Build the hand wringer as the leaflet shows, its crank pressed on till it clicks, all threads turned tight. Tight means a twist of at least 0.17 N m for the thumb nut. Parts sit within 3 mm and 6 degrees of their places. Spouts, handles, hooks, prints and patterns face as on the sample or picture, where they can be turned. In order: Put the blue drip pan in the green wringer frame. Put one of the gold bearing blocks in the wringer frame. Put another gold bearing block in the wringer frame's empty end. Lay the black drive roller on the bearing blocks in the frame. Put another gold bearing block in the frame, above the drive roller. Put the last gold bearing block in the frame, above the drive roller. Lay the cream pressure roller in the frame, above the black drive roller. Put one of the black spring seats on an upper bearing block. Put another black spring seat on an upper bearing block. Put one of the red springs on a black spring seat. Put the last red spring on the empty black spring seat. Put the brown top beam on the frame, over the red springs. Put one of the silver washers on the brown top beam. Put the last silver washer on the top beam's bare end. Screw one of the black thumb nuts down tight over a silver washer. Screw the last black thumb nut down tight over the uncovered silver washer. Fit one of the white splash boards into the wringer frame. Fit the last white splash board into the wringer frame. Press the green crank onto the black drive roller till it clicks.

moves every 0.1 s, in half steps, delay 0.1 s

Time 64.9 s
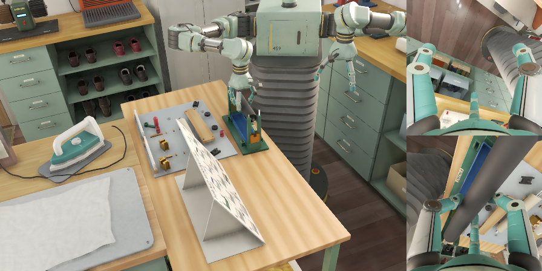C536 R520712580499600500403499476046t500471648i527516647m473516647e462650620 L611681570500600500403500523142t500582647i571459647m429459647e678640581

R501568502
R501556502
R501540502
R501524504
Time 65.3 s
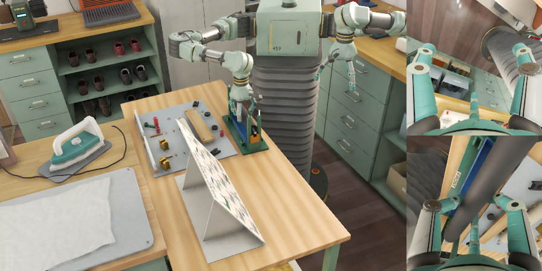C536 R520723580499600500403499476046t500471648i527516647m473516647e462656619 L611681570500600500403500523142t500582647i571459647m429459647e678640581

R499510502
R499502502
hold
hold
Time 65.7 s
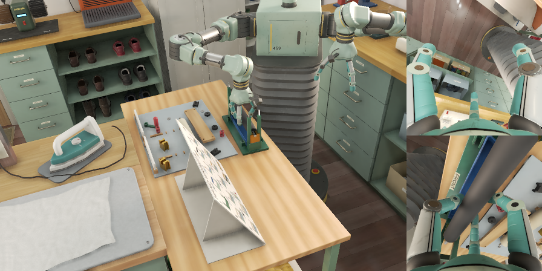C536 R520725580500600500403499476046t500471648i527516647m473516647e462658619 L611681570500600500403500523142t500582647i571459647m429459647e678640581

hold
Rt500490499i507504500m493504500
Rt500491499
Ri507504500m493504500
R501498504t500489500i507504500m493504500
Rt500493500i504502500m496502500
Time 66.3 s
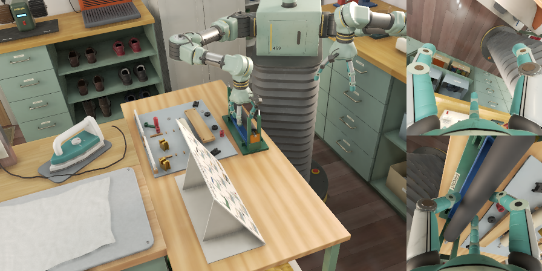C536 R520725580500600500403500476061t500462647i533520647m467520647e462658619 L611681570500600500403500523142t500582647i571459647m429459647e678640581

Rt500497500i502500500m498500500
R499500502t500502500
hold
hold
